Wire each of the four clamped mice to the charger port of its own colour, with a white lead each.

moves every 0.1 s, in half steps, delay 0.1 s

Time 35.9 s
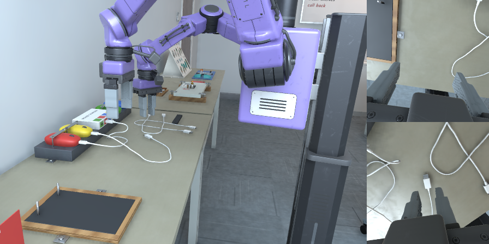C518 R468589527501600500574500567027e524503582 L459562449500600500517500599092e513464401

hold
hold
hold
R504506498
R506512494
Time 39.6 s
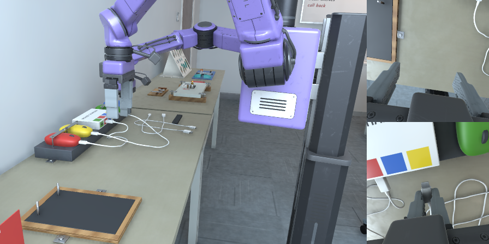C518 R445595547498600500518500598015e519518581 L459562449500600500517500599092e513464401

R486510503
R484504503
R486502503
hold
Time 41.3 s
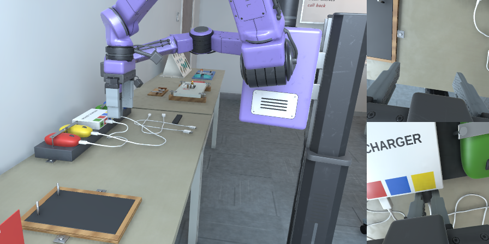C518 R438596548500600500516500599015e515522574 L460562449500600500517500599092e513464401

R498500502
R502500502
R504500500 L498502500
hold
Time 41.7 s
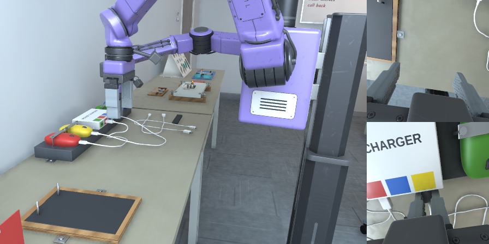C518 R438596548498600500516500599015e516522576 L459562449500600500517500599092e513464401

hold
hold
R502500500500500500510
hold
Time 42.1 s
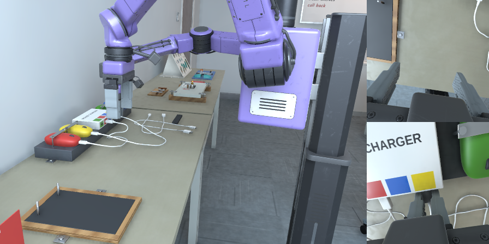C518 R438596548497600500517500599017e516522576 L459562448500600500517500599092e513464401

hold
hold
R502498500
R504494500
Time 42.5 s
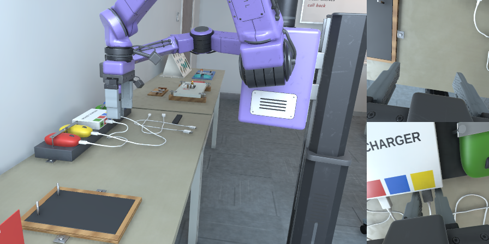C518 R439596548497600500517500599025e517522577 L459562449500600500517500599092e513464401

R506486498500500498500
R512474497
R516464499500502496500
R523462508500510496500
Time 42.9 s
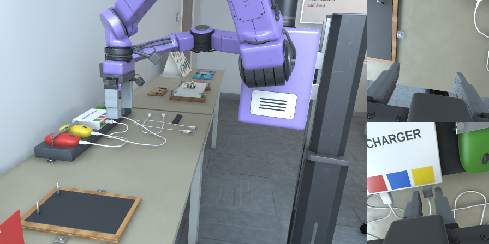C518 R440593548498600500517500599025e517519578 L459562449500600500517500599092e513464401

R528466524500522496500
R536478549500542498500e530478546
R540486577500564498500
R548494605500588500500
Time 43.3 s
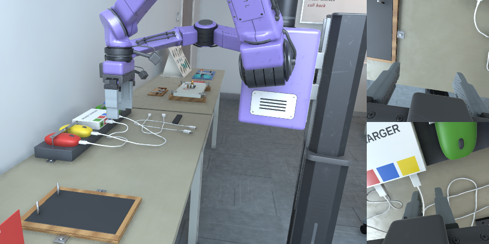C518 R446588555500600501537500593025e522515585 L459562448500600500517500599092e513465401

R556498624498604500500e564472573
R562500636498614500500e570474573
R563500638498616498500e575478566
R560500630500610498500e568484555
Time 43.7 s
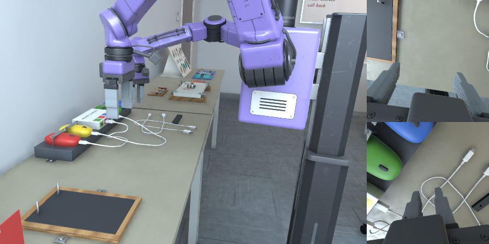C518 R455588577499600500586501552025e534510597 L459562449500600500517500599092e513464401

R553502616500600498500
R543506591500578498500
R529508566500558500500
R517510539502532500500
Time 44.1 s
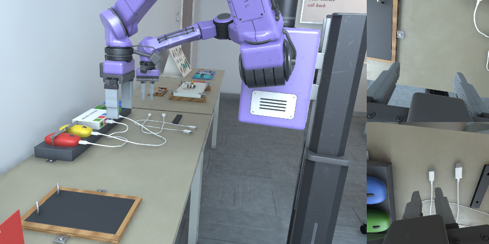C518 R463589594500600499600500503025e543508604 L459562449500600500517500599092e513465401

R508508519502516500500
R502506506
hold
hold
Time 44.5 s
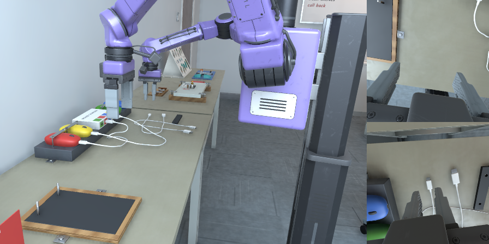C518 R464590597500600500600500496025e543508604 L459562449500600500517500599092e513465401

hold
R500504496
R501512490
R503526482500498500500
R502540478
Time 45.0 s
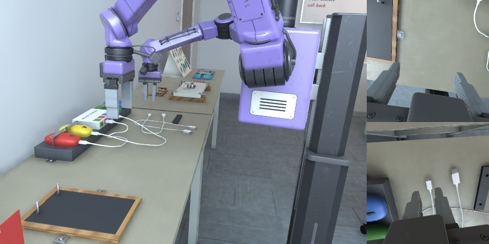C518 R464592595500600500600500496025e543508604 L459562449500600500517500599092e513465401

R500554480500498500500e486524497
R501562484e486528497
R501560492e488530499
R500554496e488526497
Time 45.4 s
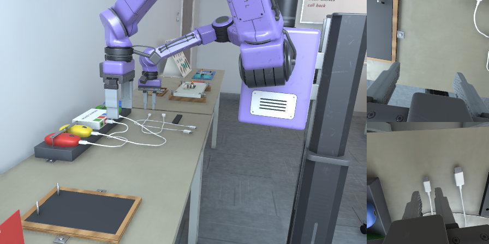C518 R465601592500600500600500497025e540512603 L459562449500600500517500599092e513465401

R500538500
R500526500
R500512500
hold
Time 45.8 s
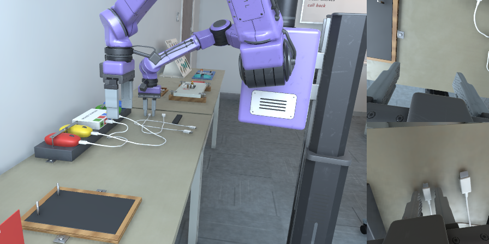C518 R465607592500600500600500497025e539515603 L459562449500600500517500599092e513465401

hold
R500500500500500500475
hold
hold
